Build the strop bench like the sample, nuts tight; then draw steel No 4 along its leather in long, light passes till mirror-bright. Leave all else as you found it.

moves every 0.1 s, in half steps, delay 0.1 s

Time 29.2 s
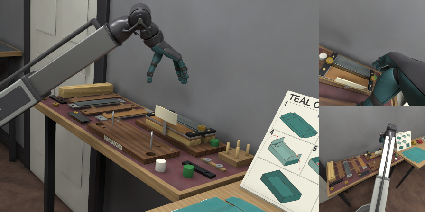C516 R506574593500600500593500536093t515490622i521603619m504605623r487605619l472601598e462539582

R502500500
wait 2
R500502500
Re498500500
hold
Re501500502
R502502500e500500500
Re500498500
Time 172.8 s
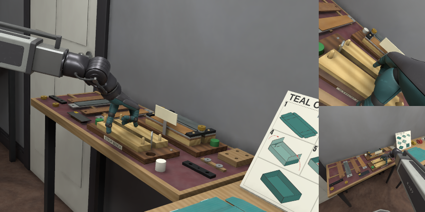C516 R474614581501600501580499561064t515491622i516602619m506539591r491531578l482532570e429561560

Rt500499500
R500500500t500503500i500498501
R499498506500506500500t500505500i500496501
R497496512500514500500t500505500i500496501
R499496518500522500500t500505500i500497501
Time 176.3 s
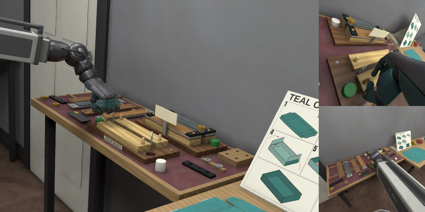C516 R456613602500600500595500468000t517533604i519558604m507536587r491531578l482532570e407558597

Rt500504500i500496499
Rt500504500i500496499
R502502499t500504500
R504504499t500504500
R505508497t500504500i500499500
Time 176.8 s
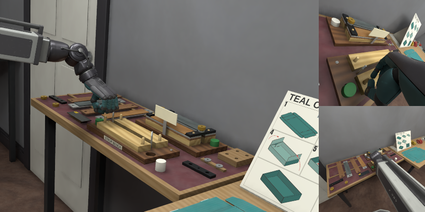C516 R456613602500600500595500468000t517538604i520553603m507536587r491531578l482532570e407559597

R505506497502500500500t500504500
R502502499
R502504500t500503499
R502508500t500503499
R500510498t501500498i501498498m500500499
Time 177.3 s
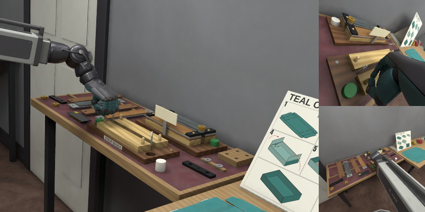C516 R457614602500600501595500468000t517541605i520553603m507536587r491531578l482532570e407560597

R500510498t501500498i501497498m500499497r500499496l501499498
R502512499m500498496l501499496
R502512500t500501499i500497498m500498496r500499496
R500514500t501505498i501494496m500498496r500499496l501500497
R500518498t502509496i502491494m500498496r500499496l501500496
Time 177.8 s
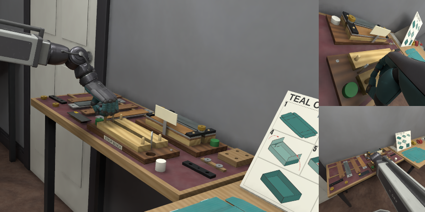C516 R457616602500600501595500468000t517541601i520551601m507534582r492530574l483531565e407561597

R502520499i502492496m500499496r500499496
R502522499m500499496r500499496l501500496
R502526500m500499496r500499496l501500496
R500528500m500499496r500499496l501500496
R504502499500500500500t501508498m500499496r500499496
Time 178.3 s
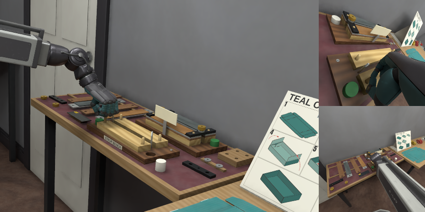C516 R457616602501600501595500468000t517542599i520551599m507532576r492529568l484531559e407562597

R502500499500500502500m500500496r500500496l500500498
hold
Rt502509496m500500497r500500497
Rm500500497r500500497
hold
Rt502509496
R500498500
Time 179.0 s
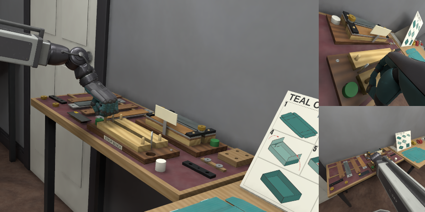C516 R457616602500600501595500468000t517542601i520550601m507532570r492528564l483531556e407561597

R500490500
R502484499i502493495r500501498
R502482499
R502476499
R502468500
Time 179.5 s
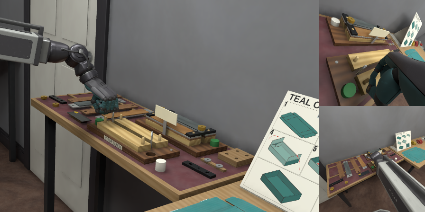C516 R457612602500600501595500468000t517542602i520551601m507532570r492529564l483531556e407557596

R500474500
Rt502508496l501500500
Rt501502499i501499498m500499498r500499497l500500498
Rt501500500i500501499m500501500r499500499l501500500
Rm500501504r499501501l501500504
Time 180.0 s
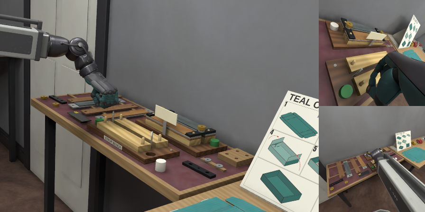C516 R456608602500600501595500468000t517541603i520552601m507532569r492528563l483531555e407554596

Rt500499500m500501506r499501504l501500506
Rt500500499m500501506r500501504l500500506
R502502499t500501500m500501505r500500503l500500505
Rt501504498i501497498m500501504r500500502l500500504
Rt501508496i501494496m500500501r500500499l501500502
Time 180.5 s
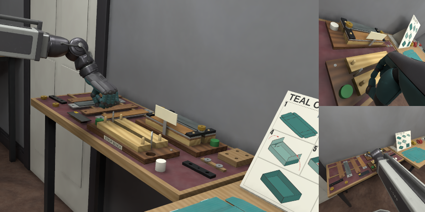C516 R456608602500600501595500468000t517540603i520553601m507533576r492529569l483531561e407555596

R502500499t501505498i501496498m500499496r500499496l501500496
Rt500500501i499500500l501500496
Rt500499501i499501501
Rt500493506i498509509m499502508
Rt500478515i498528519m498511529r499501502l500500502
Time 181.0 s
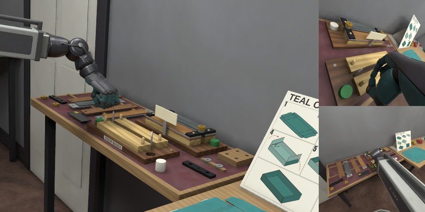C516 R457608602500600501595500468000t517540604i520553602m507533573r492528566l483531558e407555596

Rt498461518i502544517m498547547r499500503l500500506
Rt497457512i504542507m500567539r499502509l500500505
Rt499470504i505524500m501551520r500501506l500501509
Rt501484500m501527503r500501504l500501505
Ri501502499m501513499r500501503l500501505
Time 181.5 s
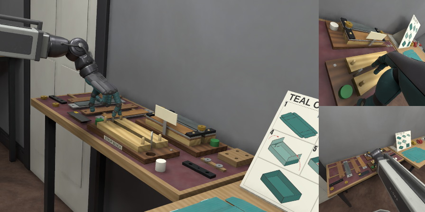C516 R457608602500600501595500468090t515493622i523602620m506595624r492530574l482531566e407555596

Rt499498500r500501503
R501494504t499503500i500499501m500496500l500501504
R498480514498502500500t499507500i500495502m500489500
R496472532498506500500t500510500i500492502m500488500
R490480557500510500500t500511500i500491503m500490500
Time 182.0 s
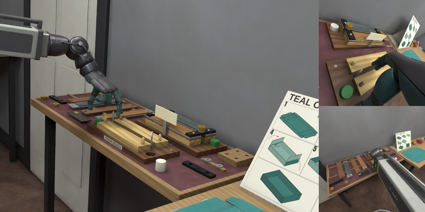C516 R456605604500600500594500467088t515494622i524600620m506595623r492531578l482532570e406552600

R486492579500512500500t500510500i500490502m500490500
R483504593500516500500t500511500i500492502m500495500
R480510602500518500500t500509500i500492501m500496500
R480512604500516500500t500499500i500497501
R480512604500516500500t500503500i500495500m500495499r500500497l501500499
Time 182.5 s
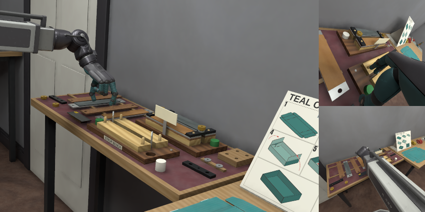C516 R451605627501600499589499454061t515510622i524586623m506584623r492531578l482532570e405553625

R480514602500518500500t500497500i500500499m500499500r500500499l500501500
R480512604500516500500t500502500i500498500
R480512604500516500500t500502499i500501500m501500500
R480512602500516500500t500512498i500496500m500495499r500499498l501500499
R480512602500518500500t500502500i500499500m500501500r499500500l500500501
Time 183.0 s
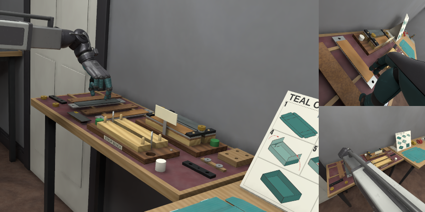C516 R445608655502600498580497440057t515511622i524584623m507582623r492531578l482533570e403556654

R480510602500518500500t500504500i500498500m500499500l501500500
R480510602500516500500t500496501i500501500m500503501r500500501l500500501
R480512602500516500500m500502500
R481512598500516500500
R483510591500514502500
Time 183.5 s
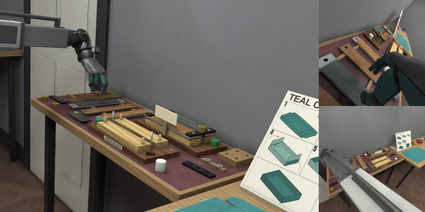C516 R439611683503600497570496428055t515513622i524583623m506583623r491531578l482532570e402560684

R486508577501512502500
R489506561502510500500
R491504543500508500500
R495502528
hold
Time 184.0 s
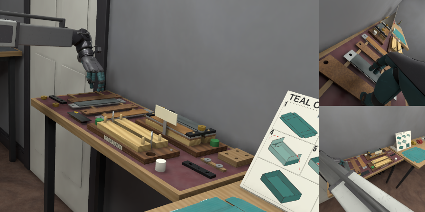C516 R435613701502600496562495422056t515512622i524583623m506583623r491531578l482532570e402561701

R502500500
R502500499
hold
R502506499
R501520496500502500500
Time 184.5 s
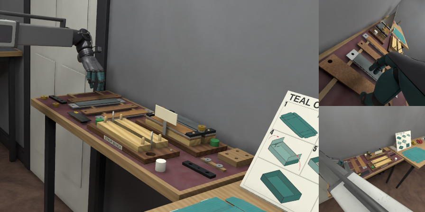C516 R435614702502600496562496422056t515512622i524583623m506583623r491531578l482532570e402562701

R501534496
R501542496
R501540496502500500500
R502530499
R502522499
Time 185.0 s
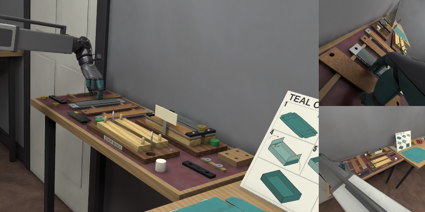C516 R435623701502600497561496421056t515512622i524583623m506583623r491531578l482532570e402570701

hold
hold
Rt500502500m500499500
Rt500506500i500496500m500496500
Rm500495500
Ri500496500m500495500
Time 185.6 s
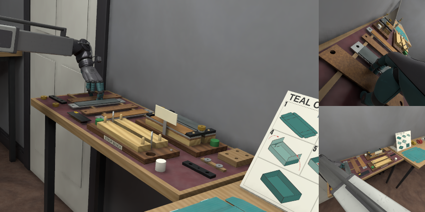C516 R435625701502600497561496421049t516516622i524580623m506580623r491531578l482532570e402571701

Ri500495500m500495500
Rt499497500m500501500
Rt500500499i500499500m500499500
Rt500507498i500499500m500497499r500500497l501500499
Rt501515497i499496499m500493498r500499496l502499496
Rt501515497i499494499m500492498r500499496
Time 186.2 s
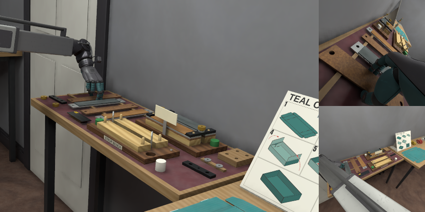C516 R435625701502600497561496421046t515517621i524578623m507578623r492531576l482532568e402571701

Rt501515497i499492499m500491498r500499496l502499496
Rr500499496l501499496
R503500497t501514498r500499496l501499496
Rr500499496l501499496
Rr500499496l501500496
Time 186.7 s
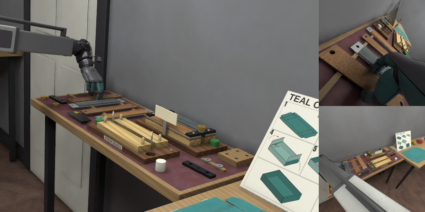C516 R436625701502600497561496421045t515517622i523577623m507577622r492529571l484530562e402571701

Rr500499496
Rt501515497r500499496
R502498499r500500496l500501498
R503488497
R503472495500498500500
R508460484500494500500r500500497
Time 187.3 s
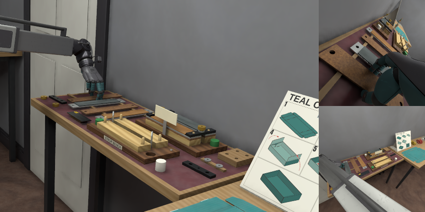C516 R436623701502600497562496421045t515517622i523577623m507577622r492529566l483531557e402568700

R517452467500488500500
R533454444500478500500
R547460427500468500500
R556472417500464500500
R561480416500462500500
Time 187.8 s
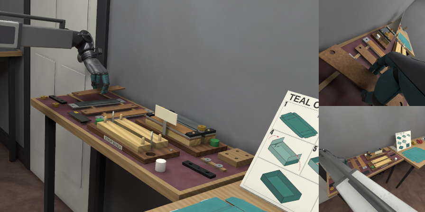C516 R444612688502600498576497435045t515517622i523577623m507577622r492528565l483531557e406559681

R564484417500462498500
R568486420500462498500
R566488420500462498500
R563488417500460498500
R557488413500462498500
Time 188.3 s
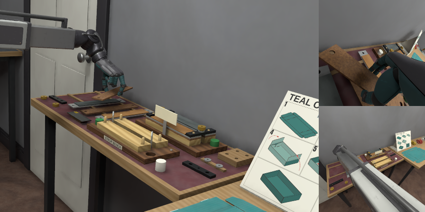C516 R461608666503600499594497466045t515517622i523577623m507577622r492528565l483531557e416556652

R554488411500462500500
R549488407500462500500
R544488402500462498500
R536488398500462498500
R531488394500462500500
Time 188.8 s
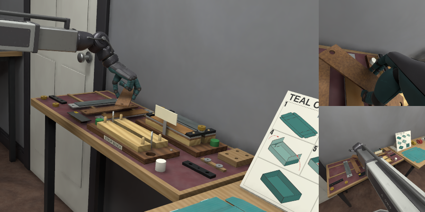C516 R474605641504600500600496501045t515517622i523577623m507577622r492528565l483531557e424553620

R527488393500462500500
R526488391500462498500
R524488391499462498500
R523490392498462500500
R526496397500462500500
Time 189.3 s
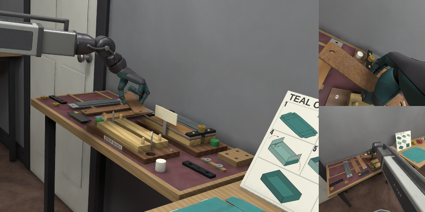C516 R480601613504600502593496536045t515517622i523577623m507577622r492528565l483531557e431550588

R531504405500464500500
R529520421498470500500
R523534442498476501500
R515538465500486502500
R508534485500494500500
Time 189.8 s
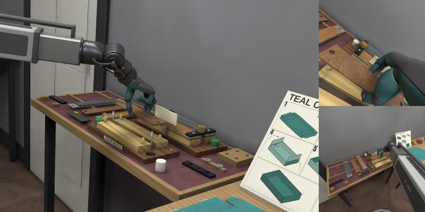C516 R487606592503600503580496560045t515517622i523577623m507577622r492528565l483531557e441555568

R503522497
R500508500
hold
hold
hold
hold
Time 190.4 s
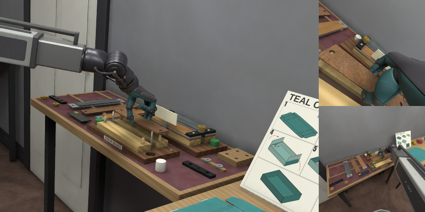C516 R487610591503600502579496561045t515517622i523577623m507577622r492528565l483531557e441557567

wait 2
R500500502
hold
R502500500
hold
R502502500
R500506500500500502500
R500510502498500501500
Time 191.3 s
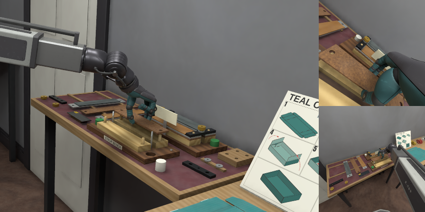C516 R487610591503600502579496561045t515517622i523577623m507577622r492528565l483531557e442558568

R501512502498500501500
R502510500
R502506499
R502504500
R501504502
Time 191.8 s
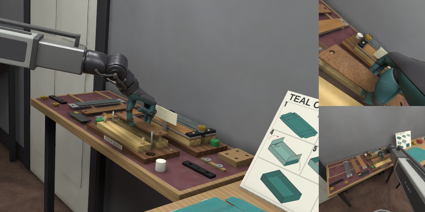C516 R487612591502600501579497561045t515517622i523577623m507577622r492528565l483531557e442559568

R500504502
R498504500
hold
R501502496
R505504497
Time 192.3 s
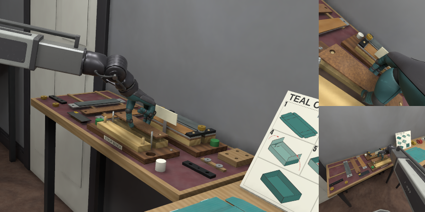C516 R487613591502600501579497561045t515517622i523577623m507577622r492528565l483531557e442560568

R504506499
R502508500
R501510502
R500512500
R500512500
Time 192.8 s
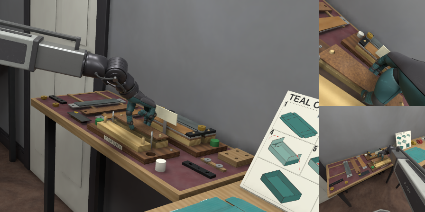C516 R487615591502600501579497561045t516517622i523577623m507577622r492528565l483531557e442562568

R500512500
R500508500
hold
Ri500493500m498491499r500500498
hold
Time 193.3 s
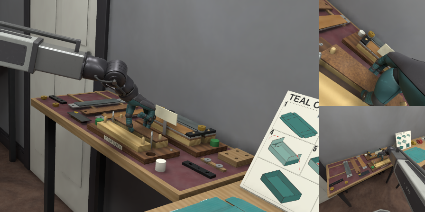C516 R487617591502600501579497561045t516517622i524577623m506577623r492528565l483531557e442563568

hold
Rt501508499i500496500m500495499r500500499
Rt500501500i500499500m501500500r500500501
Rt500499500i500501500m501501500
hold
R502502500t500499500i500501500m500501500r500500499
Ri500501500
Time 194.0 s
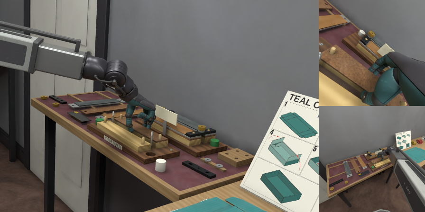C516 R487617591502600501579497561049t515515622i524579623m506579623r492528565l483531557e442563568

Rt500498500i500503500m500502500
Ri500502500
Rr500500502l500500502
R500498498r499501506l499500506
R500488498m500501500l500499507
R500470500l499501508
R496456509500506500500t500499500i500502500m500502500r500501503l500500503
